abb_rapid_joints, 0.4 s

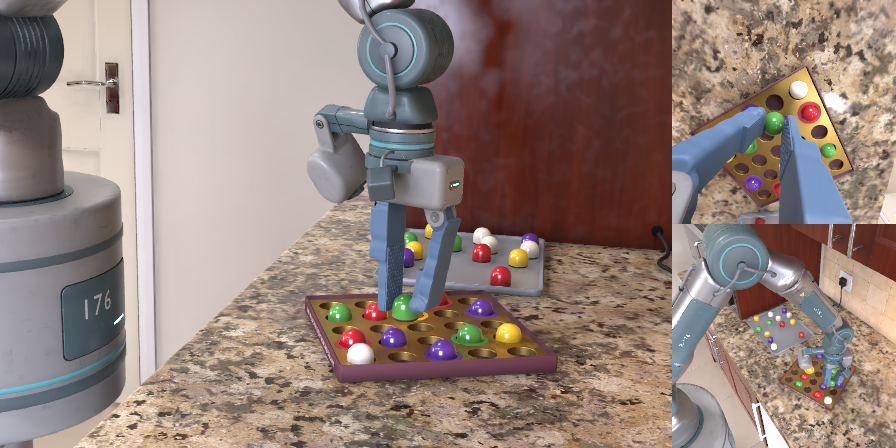R joints 9 36 109 1 35 -80, 542 -76 69, -1 1 -100, -94 34 1, 24. Torso joints 285. Camera 727 -977 361, -26 94 -23, 96 27 2
MoveAbsJ [8.7,35.6,109.3,0.9,35.4,-79.8], vmax, fine, tool0;
g_MoveTo 23.9;
Set_torso [284.6];

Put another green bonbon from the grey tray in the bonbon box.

MoveAbsJ [10.2,38.1,108.6,-0.2,33.8,-81.2], vmax, fine, tool0;
g_MoveTo 23.6;
